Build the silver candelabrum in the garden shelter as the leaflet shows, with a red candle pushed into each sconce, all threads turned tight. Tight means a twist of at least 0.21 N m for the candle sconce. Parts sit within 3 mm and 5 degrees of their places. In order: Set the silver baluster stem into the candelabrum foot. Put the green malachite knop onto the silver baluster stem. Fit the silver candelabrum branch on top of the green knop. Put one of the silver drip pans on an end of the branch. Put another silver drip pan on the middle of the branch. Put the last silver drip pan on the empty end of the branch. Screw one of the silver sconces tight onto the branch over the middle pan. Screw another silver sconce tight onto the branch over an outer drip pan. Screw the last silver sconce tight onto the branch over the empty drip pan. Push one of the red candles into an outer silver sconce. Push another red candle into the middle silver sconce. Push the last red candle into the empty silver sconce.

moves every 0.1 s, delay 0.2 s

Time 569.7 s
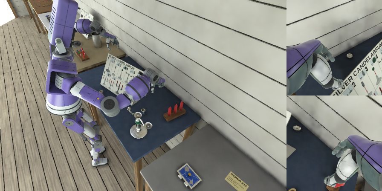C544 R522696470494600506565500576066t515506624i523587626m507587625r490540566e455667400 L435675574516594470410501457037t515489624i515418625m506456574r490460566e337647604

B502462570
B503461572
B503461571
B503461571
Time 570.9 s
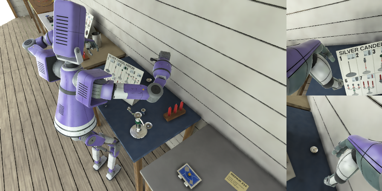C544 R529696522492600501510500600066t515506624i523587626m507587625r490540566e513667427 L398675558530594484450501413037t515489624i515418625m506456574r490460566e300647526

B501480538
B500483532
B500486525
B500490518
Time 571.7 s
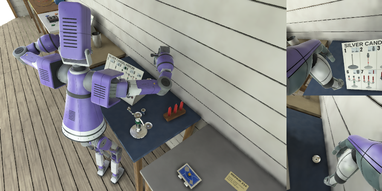C544 R525696537492600500492500600066t515506624i523587626m507587625r490540566e527667442 L390675550533594490466501406037t515489624i515418625m506456574r490460566e299647498

hold
hold
R500501500 L500501500
R500510500499500500500e500512503 L500508501499500500500e501504502
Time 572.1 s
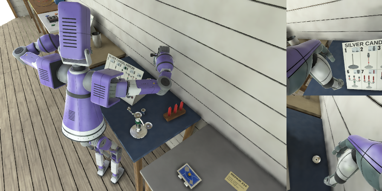C544 R525696538492600500492500600066t515506624i523587626m507587625r490540566e527667443 L389675550533594489466501406037t515489624i515418625m506456574r490460566e299647498

R500521500498500501500e501528505 L500518502498500501500e501509503
R500529500e503538506 L501525501e500512502
R501527500e503539504 L501527500e499510498
R500522499e503535503 L500522499e499507495
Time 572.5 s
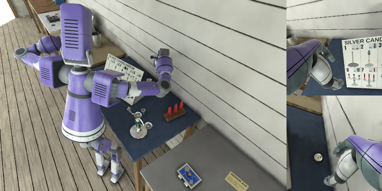C544 R524703538491600498492502600066t515506624i523587626m507587625r490540566e527673444 L389681550532594487466499406037t515489624i515418625m506456574r490460566e299649498

R499516500e503529504 L499518499e499505495
R500515500e503527504 L499516499e500505495
R500514500e503527504 L500516499e501503493
R500511500501500499500e503528505 L500514499501500499500e502501492
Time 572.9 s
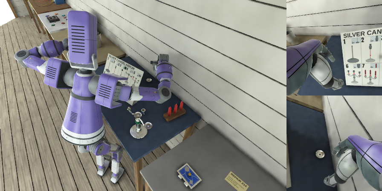C544 R524713537491600498492501600066t515506624i523587626m507587625r490540566e529689445 L389691550532594488466499406037t515489624i515418625m506456574r490460566e299652497

R500504500e502522506 L500506499e502499491
R500498500501500500500e500511504 L500500499501500499500e501495493
hold
L500500501
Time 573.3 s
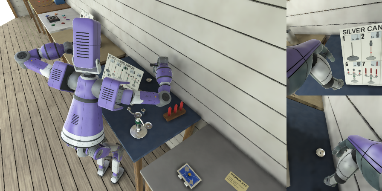C544 R525716537492600499492500600066t515506624i523587626m507587625r490540566e530700447 L389696550532594489466501406037t515489624i515418625m506456574r490460566e300653494

hold
hold
R505496495500497499500
R510496489500494498500
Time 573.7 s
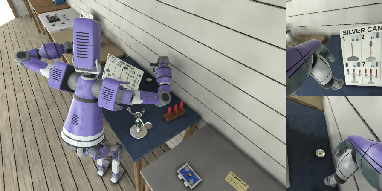C544 R525716538492600500492500600066t515506624i523587626m507587625r490540566e530701448 L389695550533594489466501406037t515489624i515418625m506456574r490460566e300652493

R513514485501490497500
R512538483500485497500
R508550485500483496500
R503550490501483496500
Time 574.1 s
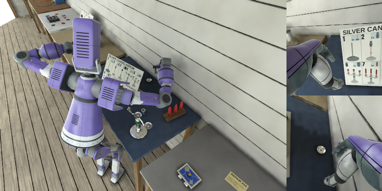C544 R529719533495600500480499598066t515506624i523587626m507587625r490540566e531700444 L389695550533594489466501406037t515489624i515418625m506456574r490460566e300652493

R497544500501488497500
R492535511501494498500
R487520522500498499500
R484507530
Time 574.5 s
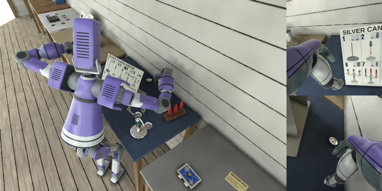C544 R529739530500600500460500592066t515506624i523587626m507587625r490540566e529707439 L389695550533594489466501406037t515489624i515418625m506456574r490460566e300652493

R484501533500500500500
R484501534
R483501534
R483501534
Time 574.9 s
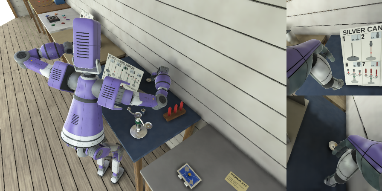C544 R523743543500600500459500591066t515506624i523587626m507587625r490540566e524710450 L389695550533594489466501406037t515489624i515418625m506456574r490460566e300652493

R484501533
R484501532
R485500530
R488501525
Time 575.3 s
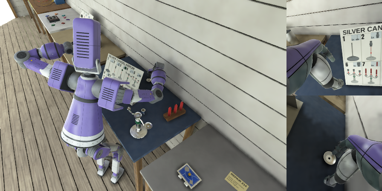C544 R516743558500600500459500591066t515506624i523587626m507587625r490540566e518709464 L389695550533594489466501406037t515489624i515418625m506456574r490460566e300652493

R493501515
hold
hold
hold
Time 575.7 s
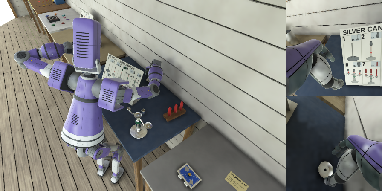C544 R511744566500600500459500591066t515506624i523587626m507587625r490540566e513707474 L389695550533594489466501406037t515489624i515418625m506456574r490460566e300652493

R500507500
R500515500
R500520500
R500521499
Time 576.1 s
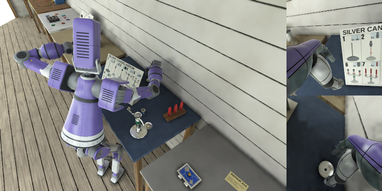C544 R511746566500600500459500591066t515506624i523587626m507587625r490540566e513707473 L389695550533594489466501406037t515489624i515418625m506456574r490460566e300652493

R500518500
R500513500
R500507500
hold
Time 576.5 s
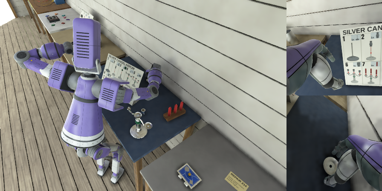C544 R511754566500600500459500591066t515506624i523587626m507587625r490540566e511710473 L389695550533594489466501406037t515489624i515418625m506456574r490460566e300652493

hold
Rt500503500m500497500
Rt500508500i500494499m500492500
Rt500505500i500490499m500495500
Rt500504500i500496500m500495500
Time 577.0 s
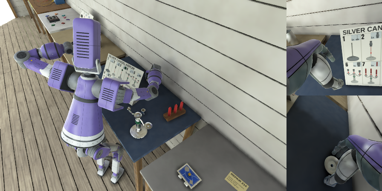C544 R511755566500600500459500591064t515508624i523587626m506586625r490540566e511711473 L389695550533594489466501406037t515489624i515418625m506456574r490460566e300652493

Rt500504500i500496500m500496500
hold
Rt500501500i500499500m500499500
Rt500502500i500499500m500499500r500500498
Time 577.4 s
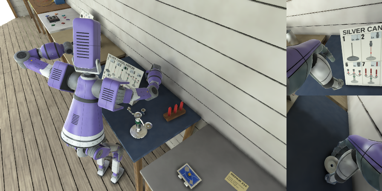C544 R511755566500600500459500591050t515514624i523579625m506579625r490540566e511711473 L389695550533594489466501406037t515489624i515418625m506456574r490460566e300652493

Rm500498500
Ri500498500r500500497
Rt500503500
hold
Rm500498500
R500499499i500498500
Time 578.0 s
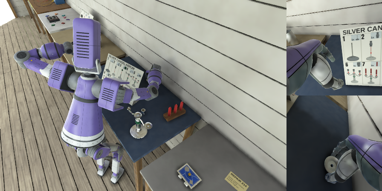C544 R511755566500600500459500591047t515515625i523577625m506577625r490540563e511711473 L389695550533594489466501406037t515489624i515418625m506456574r490460566e300652493

R501491497
R504484493
R509486483
R513495472t500501500i501500500r500500501
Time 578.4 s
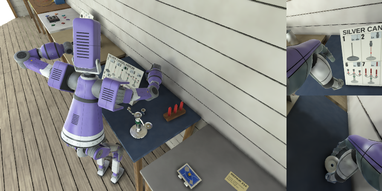C544 R512752565500600500459500591046t515516625i523576625m506577625r490540563e511711472 L389695550533594489466501406037t515489624i515418625m506456574r490460566e300652493

R516499466
R517499465
R517498465i499500500r500500501
R517499466e515498467
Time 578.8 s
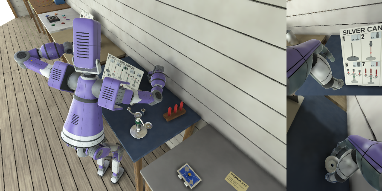C544 R518750553501600501459500591046t515515625i524576625m506577625r490540564e517712462 L390695550533594489466501406037t515489624i515418625m506456574r490460566e300652493

R517499465
R516498466
R515493470
R513486474
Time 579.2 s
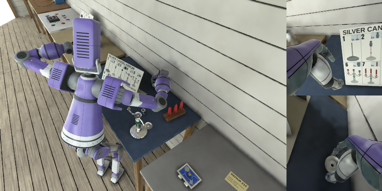C544 R525749538501600501459500591046t515515625i523576625m506577625r490540564e524712447 L389695550533594489466501406037t515489624i515418625m506456574r490460566e300652493

R509470480500507500500
R506455484499514500500
R503449485499516501500r500500501
R502446484500518501500
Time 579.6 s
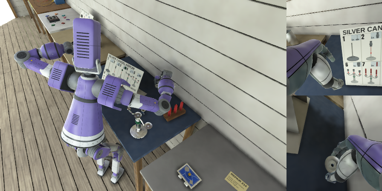C544 R530740528501600501466500594046t515515625i523576625m506577625r490540564e528708436 L390695550533594489466501406037t515489624i515418625m506456574r490460566e300652493

R501448482500518500500
R500449479500518500500
R499452476500517501500
R498456474500516501500
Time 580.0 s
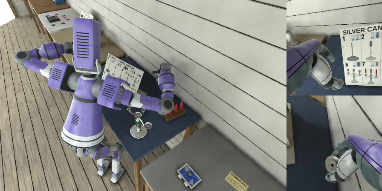C544 R531717520501600501492499600046t515515625i523576625m506577625r490540565e533699429 L389695550533594489466501406037t515489624i515418625m506456574r490460566e300652493

R497467476499511500500
R497478479499505500500
R498489488
hold
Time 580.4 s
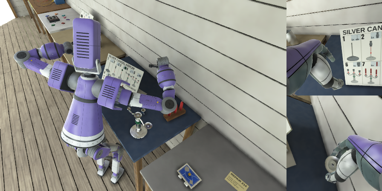C544 R530700510501600500512500599046t515515625i523576625m506577625r490540565e535690422 L389695550533594489466501406037t515489624i515418625m506456574r490460566e300652493

hold
hold
R500500500 B499501500
B494504500
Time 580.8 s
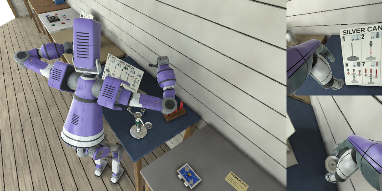C544 R530698508500600500512500599046t515515625i523576625m506577625r490540565e536688420 L389695550533594489466501406037t515489624i515418625m506456574r490460566e300652493

B484509499
B473515498
B463521498
B454526498
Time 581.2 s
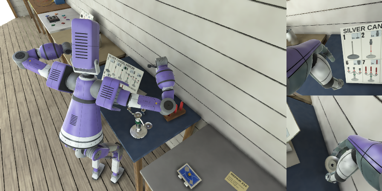C544 R526699505500600500512500599046t515515625i523576625m506577625r490540565e533688418 L386696547532594489466501406037t515489624i515418625m506456574r490460566e297652492

B448529498
B446530498
B446531498
B447530498
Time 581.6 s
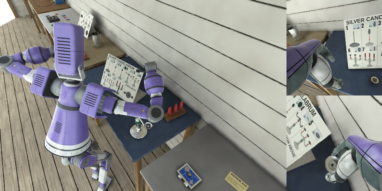C544 R507698490500600500513500599046t515515625i523576625m506577625r490540565e515688404 L367695533533594489465501406037t515489624i515418625m506456574r490460566e280652480

B452527498
B460523498
B468518498
B478512499
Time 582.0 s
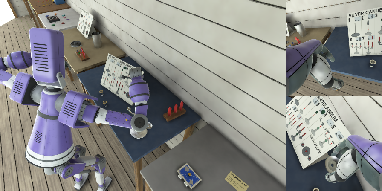C544 R486698474501600500513500599046t515515625i523576625m506577625r490540565e493688388 L346695518533594489465501406037t515489624i515418625m506456574r490460566e259652465

B489506500
hold
hold
hold
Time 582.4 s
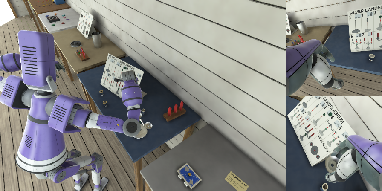C544 R479698468501600500514500599046t515515625i523576625m506577625r490540565e484688381 L339695513533594489465501406037t515489624i515418625m506456574r490460566e249652458

hold
hold
hold
hold
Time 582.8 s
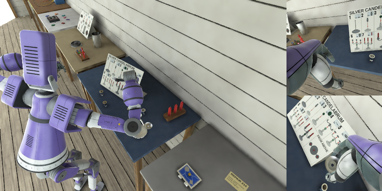C544 R480698469500600500514500599046t515515625i523576625m506577625r490540565e484688381 L340695514533594489465501406037t515489624i515418625m506456574r490460566e250652459

hold
hold
R498491490500498500500
R496485480500495500500
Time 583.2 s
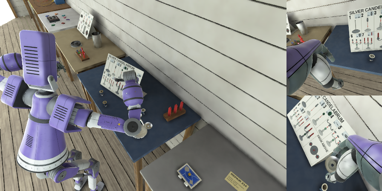C544 R479698469500600500514500599046t515515625i523576625m506577625r490540565e484688381 L340695514533594489465501406037t515489624i515418625m506456574r490460566e249652459

R496491477500493500500e497474468
R496499477500493500500e491450454
R494502480499492500500e484425453
R493501481499492500500e478424462
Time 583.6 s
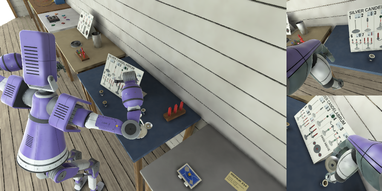C544 R478695461501600500506500600046t515515625i523576625m506577625r490540565e483681373 L340695514533594489465501406037t515489624i515418625m506456574r490460566e249652459

R495504478500492500500e475444469
R494513470500489501500
R493522465500487501500
R495525473500490500500
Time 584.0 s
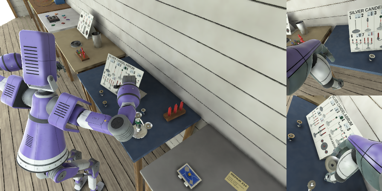C544 R475696452502600499493501600046t515515625i523576625m506577625r490540565e475653356 L340695514533594489465501406037t515489624i515418625m506456574r490460566e249652459

R496523485500495500500
R498513495
hold
hold
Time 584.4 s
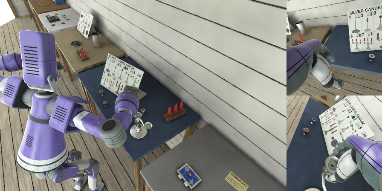C544 R473706442501600500481500598046t515515625i523576625m506577625r490540565e468648347 L340695513533594489465501406037t515489624i515418625m506456574r490460566e249652459

R500500500
R500502500499500500500
R501504499498500500500
R501505499
R500505500499500500500
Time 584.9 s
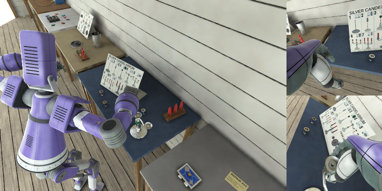C544 R473707442501600499481501598046t515515625i523576625m506577625r490540565e468648347 L340695513533594489465501406037t515489624i515418625m506456574r490460566e249652459

R499506500
R500506500
R500505500
R500505500
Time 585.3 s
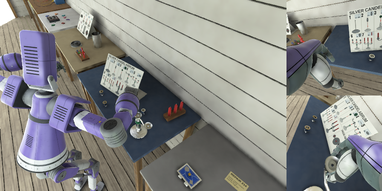C544 R473709442501600497482503598046t515515625i523576625m506577625r490540565e468648348 L340695514533594489465501406037t515489624i515418625m506456574r490460566e249652459

R500505500
R500505500
R500506500
R500506500
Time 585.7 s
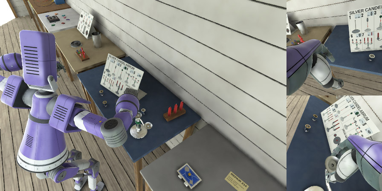C544 R474711442501600497481503598046t515515625i523576625m506577625r490540565e469649348 L340695514533594489465501406037t515489624i515418625m506456574r490460566e249652459

R500505500
R500503500
R500502500
hold
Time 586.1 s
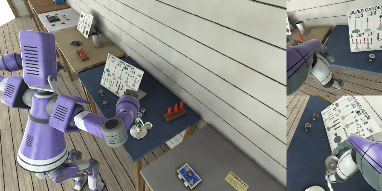C544 R474714442501600497481503598046t515515625i523576625m506577625r490540565e469649348 L340695514533594489465501406037t515489624i515418625m506456574r490460566e249652459

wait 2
Rt499500500m500499500
Rt500499500m500500501
Ri500501500m500501500
Rt500498500i500502500m500502500
Rt500497500i500503500m500503499
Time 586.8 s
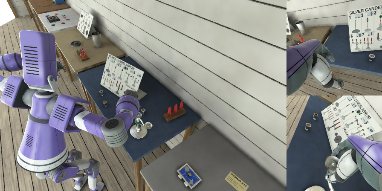C544 R474714442501600497481503598047t515515625i523577625m506577626r490540565e469649348 L340695514533594489465501406037t515489624i515418625m506456574r490460566e249652459

Rt500494500i500507500m500507500
Rt500493500i500509500m500509500
Rm500507500
Rr500500501
hold
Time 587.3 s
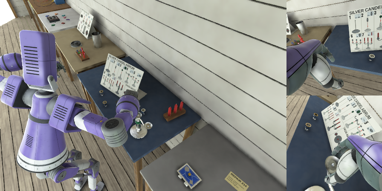C544 R474714442501600497481503598062t515508625i523585625m506585626r490540565e469649348 L340695514533594489465501406037t515489624i515418625m506456574r490460566e249652459

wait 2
R500494500
R500484500
R500473502500498500500
R499464506500494500500
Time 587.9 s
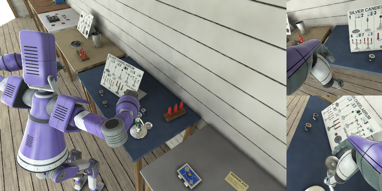C544 R474713442501600497481503598066t515507625i523587625m506587625r490540566e469649348 L340695514533594489465501406037t515489624i515418625m506456574r490460566e249652459

R499457512500489500500
R499454518500485500500
R499460520500485500500
R500470516500488501500
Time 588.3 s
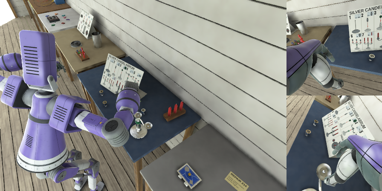C544 R473698444502600498473503596066t515507625i523587625m506587625r490540566e471652350 L340695513533594489465501406037t515489624i515418625m506456574r490460566e249652459

R502480512500492501500e523564555
R501482512500493500500
R500479515500492500500
R501472523500488500500
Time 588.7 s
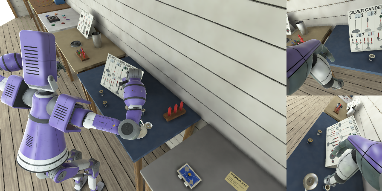C544 R473684451501600499456502590066t515507625i523587625m506587625r490540566e483675369 L340695514533594489465501406037t515489624i515418625m506456574r490460566e249652459

R502464531500484500500e504489567
R505463537499482499500e500470561
R510468537500482499500e495464551
R518488531501482500500e494470533
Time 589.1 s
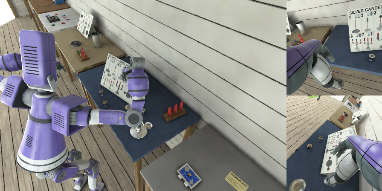C544 R474672461501600499440501580066t515507625i523587625m506587625r490540566e486678396 L340695513532594489465501406037t515489624i515418625m506456574r490460566e249652459

R527510524501482500500e495479517
R530532511500482499500e499491504
R526543499501482499500e502502493
R521548491501483500500e503511488
